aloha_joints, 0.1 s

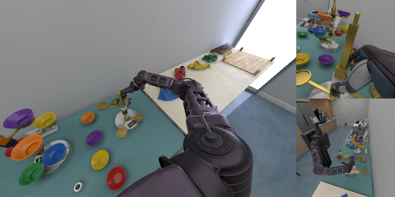R joints 57 50 -65 80 125 -61 -40, 493 -135 188, -31 44 -84, 55 81 22, 31, tips 13 10 104, 13 69 105, 6 37 62, -9 34 55, -18 33 50. Torso joints 682. Base. Head -36 49. Camera 114 -48 660, 53 -38 -76, -58 -81 0
[0.992, 0.879, -1.133, 1.402, 2.175, -1.059, -0.697, 0.38, 0.013, 0.010, 0.104, 0.013, 0.069, 0.105, 0.006, 0.037, 0.062, -0.009, 0.034, 0.055, -0.018, 0.033, 0.050, 0.682, 0.000, 0.000, 0.000, -0.620, 0.860]

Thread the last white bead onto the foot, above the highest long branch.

[1.018, 0.865, -1.127, 1.361, 2.180, -1.093, -0.699, 0.38, 0.013, 0.010, 0.104, 0.013, 0.069, 0.105, 0.006, 0.037, 0.062, -0.009, 0.034, 0.055, -0.018, 0.033, 0.050, 0.682, 0.000, 0.000, 0.000, -0.619, 0.860]
